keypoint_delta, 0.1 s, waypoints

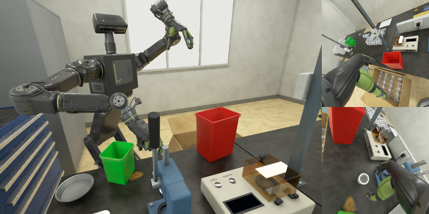R -63 365 523, -1 100 2, 92 2 -40, 64, tips 15 7 124, 24 86 126, 6 86 125, -10 41 65, -21 39 59. L 93 -20 851, 0 100 0, -87 0 49, 96, tips 15 12 123, 21 -106 124, 4 -106 125, -13 -107 122, -28 -104 102. Camera 1300, -2 33 94, 100 5 0

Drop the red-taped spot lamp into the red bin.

R532550493496501497508500501t499499500i500500500m500500500r500500499l500500500 L499500500501499500501499500
